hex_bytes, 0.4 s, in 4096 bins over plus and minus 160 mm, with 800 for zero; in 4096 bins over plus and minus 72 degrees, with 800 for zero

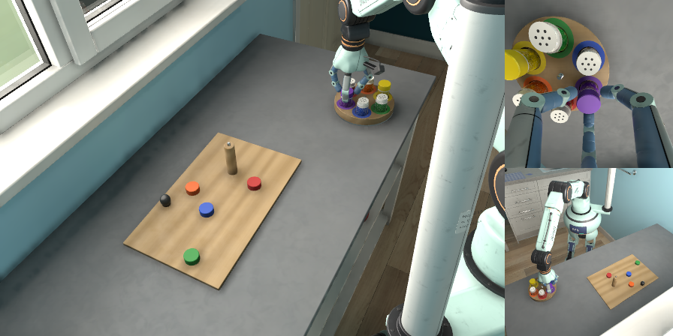R 219 783 1035, 0 100 1, -98 0 -21, 40, tips 0 -28 145, 25 13 146, -24 14 146. Base. Camera 854, -5 72 69, 100 6 0

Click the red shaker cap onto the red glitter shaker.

8658956A38007FF82BAE48007ED80D80D81480E7F980380E800800800
